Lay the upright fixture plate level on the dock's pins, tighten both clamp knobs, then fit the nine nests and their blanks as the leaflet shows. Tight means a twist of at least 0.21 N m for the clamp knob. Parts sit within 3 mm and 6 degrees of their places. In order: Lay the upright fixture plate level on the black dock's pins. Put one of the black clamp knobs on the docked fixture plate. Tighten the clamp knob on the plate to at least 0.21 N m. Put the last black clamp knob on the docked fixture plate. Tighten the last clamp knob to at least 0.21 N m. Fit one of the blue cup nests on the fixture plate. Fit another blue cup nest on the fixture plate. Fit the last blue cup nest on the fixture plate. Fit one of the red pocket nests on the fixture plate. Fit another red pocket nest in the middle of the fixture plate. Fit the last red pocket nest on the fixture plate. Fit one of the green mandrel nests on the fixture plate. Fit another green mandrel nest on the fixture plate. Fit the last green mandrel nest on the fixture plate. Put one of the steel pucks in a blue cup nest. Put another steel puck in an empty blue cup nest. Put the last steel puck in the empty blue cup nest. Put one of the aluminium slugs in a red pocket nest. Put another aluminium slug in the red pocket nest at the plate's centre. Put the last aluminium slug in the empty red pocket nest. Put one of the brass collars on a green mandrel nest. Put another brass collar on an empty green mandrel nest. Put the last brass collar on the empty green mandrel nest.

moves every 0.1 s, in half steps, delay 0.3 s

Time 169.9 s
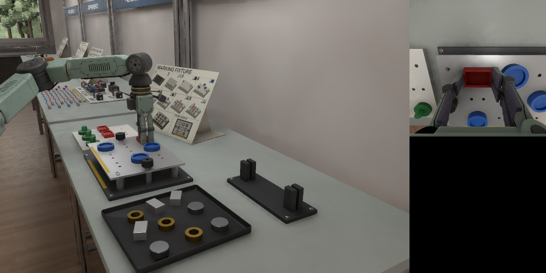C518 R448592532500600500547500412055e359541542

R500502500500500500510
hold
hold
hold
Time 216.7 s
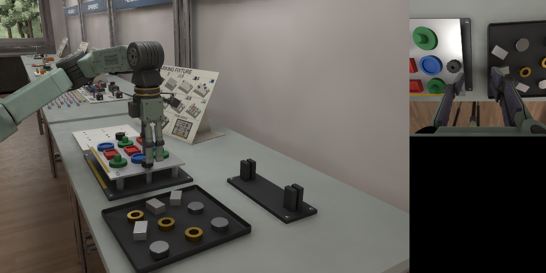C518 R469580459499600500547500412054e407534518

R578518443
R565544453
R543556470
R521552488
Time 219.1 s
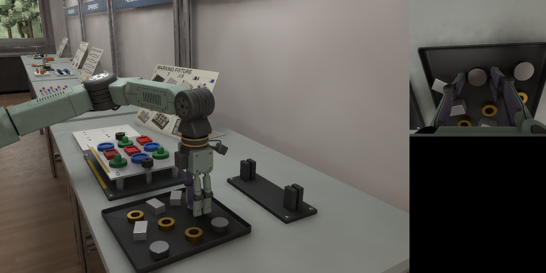C518 R495604439500600500548500412050e427546499

hold
hold
hold
hold
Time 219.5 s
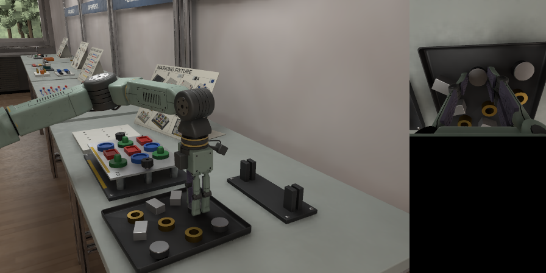C518 R495604439500600500548500412039e427546499

R501476502
R501448502
R498416504
R493400511
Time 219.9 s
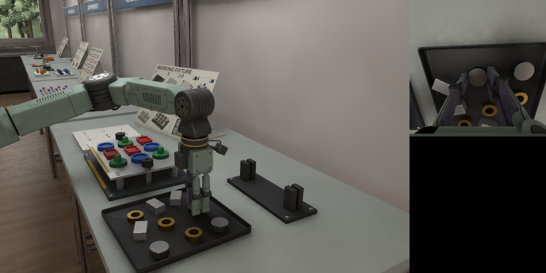C518 R495604439500600500548500412038e427546499

R479416540
R465440571
R456470591
R452488600
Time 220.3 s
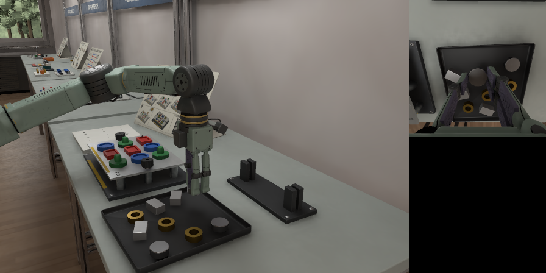C518 R494586441500600500548500412038e424537500

R448498602e436506577
R450500601
R450502601
R447500603
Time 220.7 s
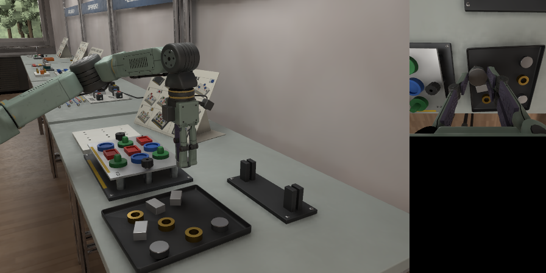C518 R484580461500600500548500412038e410535516

R447500600
R450500601
R451500603
R450500601
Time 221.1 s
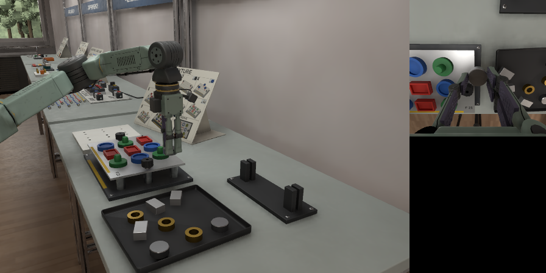C518 R473580483500600500548499412038e394536529

R451502595
R455510589
R471524558e463526519
R487532526e482524513
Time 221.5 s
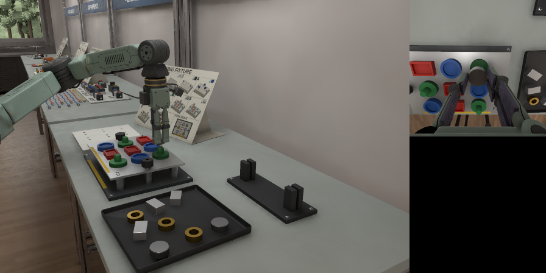C518 R462580505500600499548499412038e378539537

R499524505
hold
hold
hold
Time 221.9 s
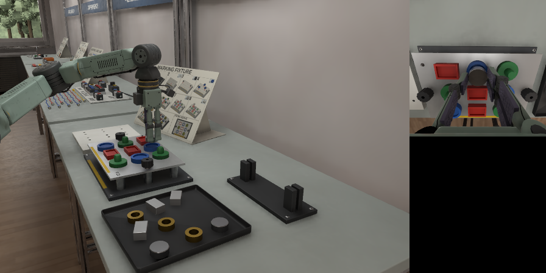C518 R457585515500600499548499412038e372543540

R499500498
R499504498
R498508501
R498510501
R500510500
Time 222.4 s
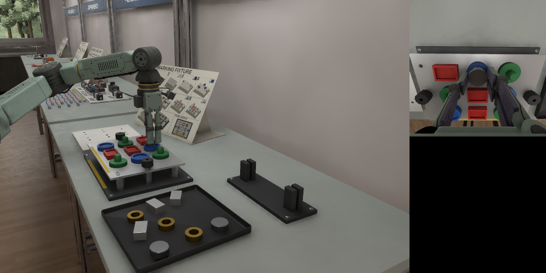C518 R457586515500600500548500412038e372543541

R500510500
R500508500
hold
hold
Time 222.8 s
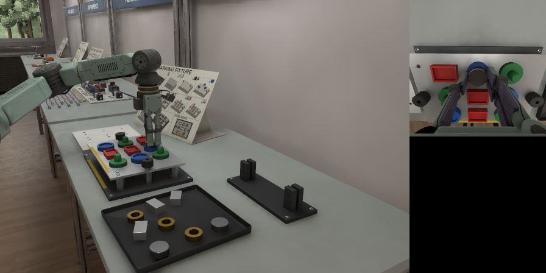C518 R457588515500600500548500412038e372544541

R500502500500500500515
R500502500500500500510
hold
hold
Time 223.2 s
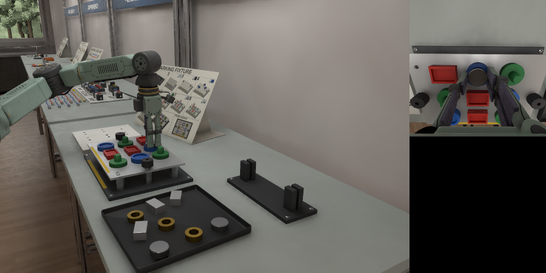C518 R457589515500600500548500412038e372544541

hold
hold
R501488497
R502466496
R513454479
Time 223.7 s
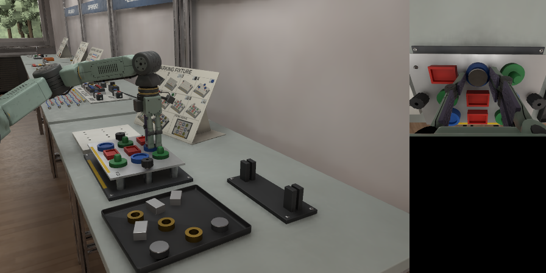C518 R457589515500600500548500412048e372544541

R530458448
R543476422500502500504
R549490409
R551498408
